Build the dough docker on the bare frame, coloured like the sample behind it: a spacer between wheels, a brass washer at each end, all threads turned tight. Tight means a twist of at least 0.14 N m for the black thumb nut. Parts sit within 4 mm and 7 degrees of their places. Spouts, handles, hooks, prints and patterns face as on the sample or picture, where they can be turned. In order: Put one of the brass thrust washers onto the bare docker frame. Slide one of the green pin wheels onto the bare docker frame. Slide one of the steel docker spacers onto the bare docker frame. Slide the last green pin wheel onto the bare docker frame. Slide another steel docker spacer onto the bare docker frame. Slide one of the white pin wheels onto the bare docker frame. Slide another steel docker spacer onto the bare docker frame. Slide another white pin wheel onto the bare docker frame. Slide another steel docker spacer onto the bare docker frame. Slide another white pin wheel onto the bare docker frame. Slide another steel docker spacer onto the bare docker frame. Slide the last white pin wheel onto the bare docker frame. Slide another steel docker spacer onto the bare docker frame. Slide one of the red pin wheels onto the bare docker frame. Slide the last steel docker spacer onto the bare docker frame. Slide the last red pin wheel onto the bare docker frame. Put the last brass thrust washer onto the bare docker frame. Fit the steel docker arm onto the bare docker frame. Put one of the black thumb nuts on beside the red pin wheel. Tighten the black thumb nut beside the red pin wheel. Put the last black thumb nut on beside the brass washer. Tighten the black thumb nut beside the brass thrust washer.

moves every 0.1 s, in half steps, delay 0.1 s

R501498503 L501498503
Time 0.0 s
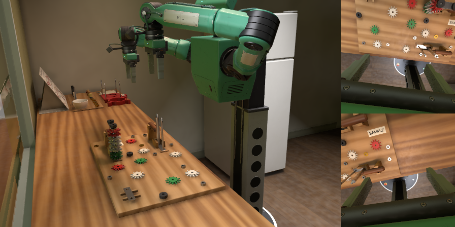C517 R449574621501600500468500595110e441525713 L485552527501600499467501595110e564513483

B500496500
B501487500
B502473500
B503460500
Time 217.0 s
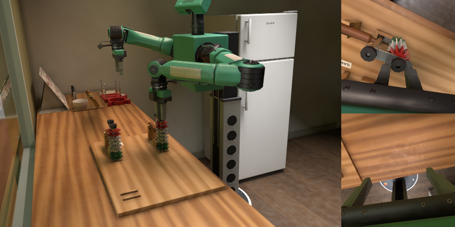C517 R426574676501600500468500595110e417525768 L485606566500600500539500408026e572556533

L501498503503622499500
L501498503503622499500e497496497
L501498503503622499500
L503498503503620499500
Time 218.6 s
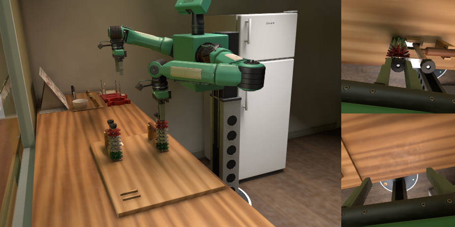C517 R426574676501600500468500595110e417525768 L485606566500600500494500600026e572556533

L501498503500528500500
hold
hold
L501498503500500500511
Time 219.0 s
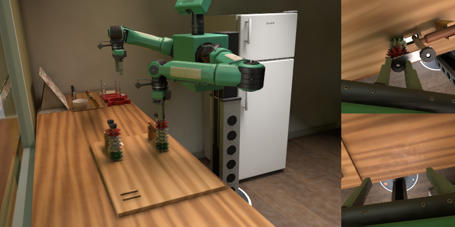C517 R426574676501600500468500595110e417525768 L485606566500600500516500599026e572556533

hold
hold
hold
L501498503498492499500
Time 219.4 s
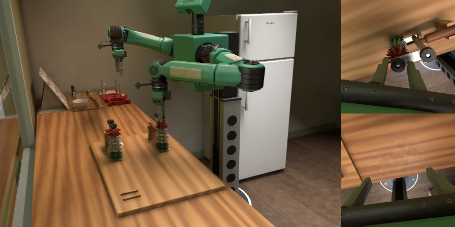C517 R426574676501600500468500595110e417525768 L485606566500600500516500599037e572556533

L501498503498454499500
L501498503498412499500e497496497
L501498503497388501500
L501496503497384501500
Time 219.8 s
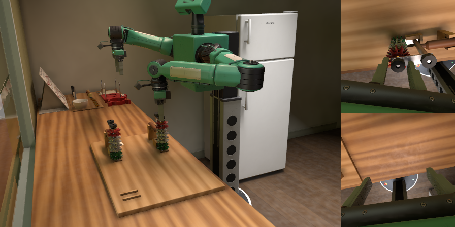C517 R426574676501600500468500595110e417525768 L485606566500600500475500597037e571556533

L503498503497382501500
L501498503498382499500
L501498503498384499500
L501496503497384501500
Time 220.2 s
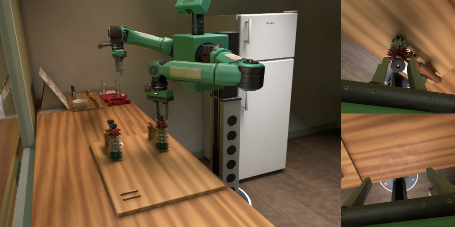C517 R426574676501600500468500595110e417525768 L485606566501600500411501546037e571556533

L501496503497384501500
L501498503497384501500
L501498503497382501500
L501498503497382501500
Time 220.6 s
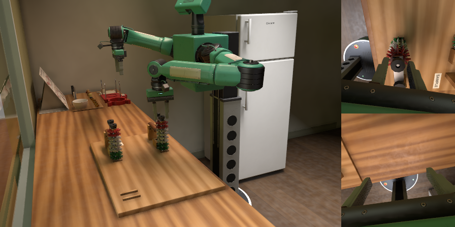C517 R426574676501600500468500595110e417525768 L485606566500600500406500465037e571556533

L501498503497384501500
L501498503497384501500
L501498503497384501500
L501498503498384499500
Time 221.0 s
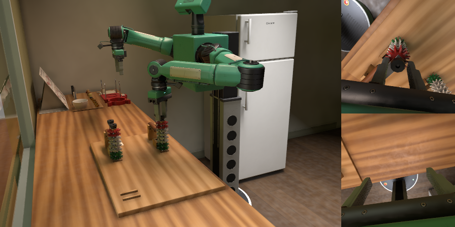C517 R426574676501600500468500595110e417525768 L485606566500600500464500407037e572557533

L501498503498384499500e497496497
L501498503497382501500
L501496503497382501500
L503498503497384501500
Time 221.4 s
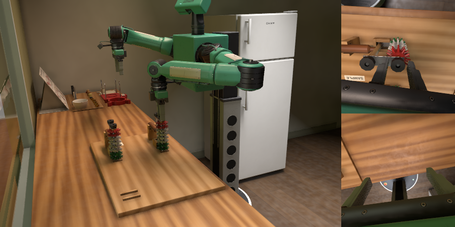C517 R426574676501600500468500595110e417525768 L485606566500600500545500411037e572556533

L503498503498384499500
L501498503498384499500
L501498503497384501500
L501498503497390501463
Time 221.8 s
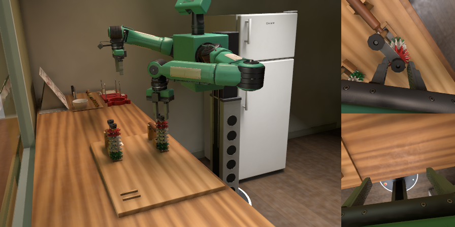C517 R426574676501600500468500595110e417525768 L485606566500600500596500473037e572556533

L501498503498428499500
hold
L501498503500496500500
hold
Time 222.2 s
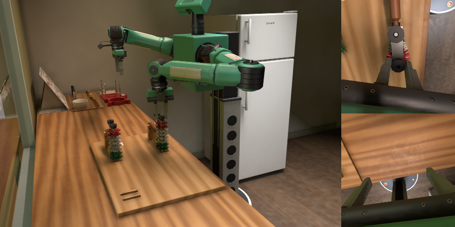C517 R426574676501600500468500595110e417525768 L485606566500600500599500515027e572556533

hold
hold
L501498503500546500500
L501498503500594500500
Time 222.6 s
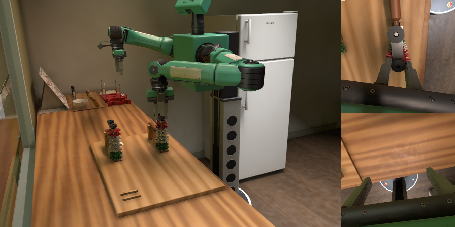C517 R426574676501600500468500595110e417525768 L485606566500600500600500504027e572556533

L501498503502616501500
L501498503503616499500
L501498503503616499500
L501498503503616499500
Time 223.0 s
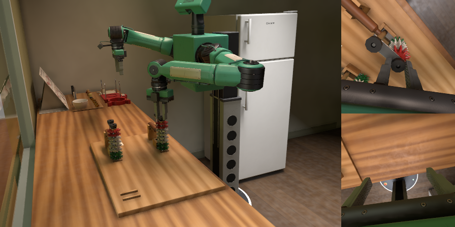C517 R426574676501600500468500595110e417525768 L485606566500600500570500429027e571557533

L503498503502616501500
L503498503502618501500
L503498503503618499500e494496498
L501498503503618499500
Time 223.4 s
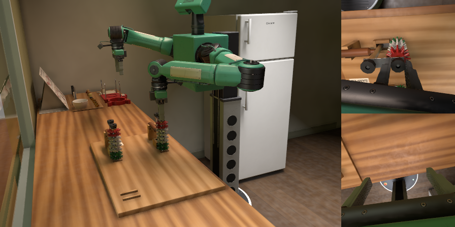C517 R426574676501600500468500595110e417525768 L485606566499600499494499400027e572556533

L501498503503616499500
L503498503503616499500
L503498503503616499500
L503498503503618497500
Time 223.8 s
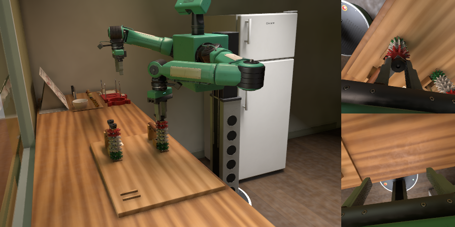C517 R426574676501600500468500595110e417525768 L485606566499600499422499437027e572556533

L503498503503618497500
L503498503503616497500
L503498503501616496500
L503498503501618496500
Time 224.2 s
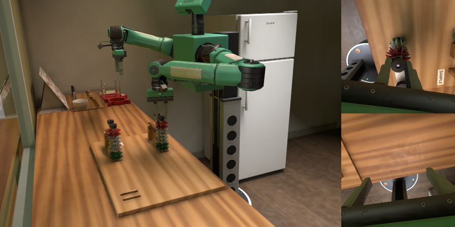C517 R426574676501600500468500595110e417525768 L485606566499600500401499516027e572556533

L503498503501618496500
L503498503501616498500
L503498503501616498500
L503498503501618498500
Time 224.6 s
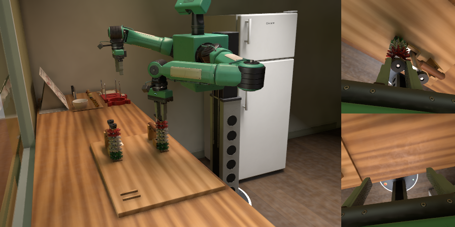C517 R426574676501600500468500595110e417525768 L485606566499600500446499584027e572556533

L503498503501618498500e490500498
L501498503501610498500
L501498503501570498500
hold
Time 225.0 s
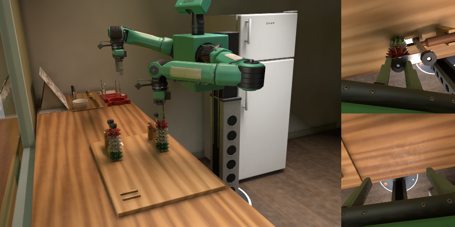C517 R426574676501600500468500595110e417525768 L485606566500600500514500599027e572556533

L503498503498504499500
hold
hold
L501498503500500500510
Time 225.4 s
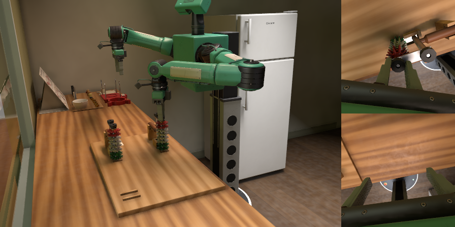C517 R426574676501600500468500595110e417525768 L485606566500600500516500599027e572556533

hold
hold
hold
L501496503498492499500
L501496503498454499500
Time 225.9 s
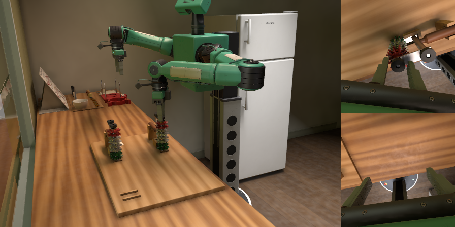C517 R426574676501600500468500595110e417525768 L485606566500600500516500599037e572556533

L501498503498412499500
L501498503498388499500
L501498503497384501500
L501498503497384501500
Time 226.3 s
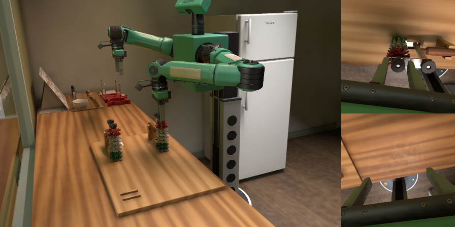C517 R426574676501600500468500595110e417525768 L485606566500600500455500589037e571556533

L501498503497384501500
L501498503499382502500
L501498503499382502500
L503498503498384499500
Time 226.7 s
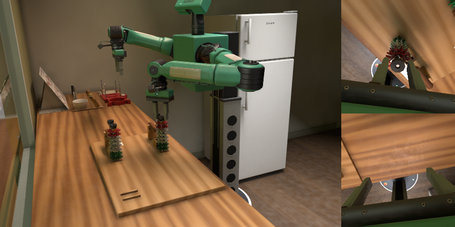C517 R426574676501600500468500595110e417525768 L485606566500600500404500526037e572556533

L501498503498384499500e497496497
L501498503497384501500
L501496503497382501500
L503498503498382499500
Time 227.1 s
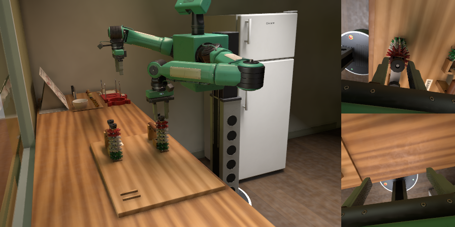C517 R426574676501600500468500595110e417525768 L485606566500600500416500446037e572556533

L501498503498384499500
L501498503497384501500
L501498503497384501500
L501498503497384501500
